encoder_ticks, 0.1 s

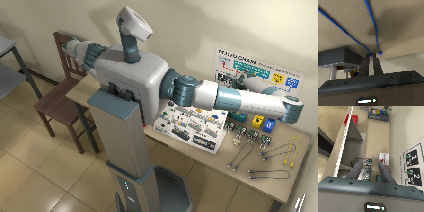R joints 64 66 -93 116 96 -45 -51, 469 -233 217, 1 57 -82, 100 0 0, 59. L joints 43 61 -117 99 -52 -48 -45, 484 408 18, 80 -13 -58, 16 99 0, 14. Torso joints 926. Base. Camera -663 -660 1528, 52 40 -75, 53 -84 -8
2778,2796,992,3364,3140,1532,1463,59,2532,2747,719,3172,1454,1499,1539,14,926,0,0,2048

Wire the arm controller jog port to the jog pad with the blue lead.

2778,2797,992,3365,3139,1533,1463,59,2549,2771,721,3219,1487,1492,1502,0,926,0,0,2048
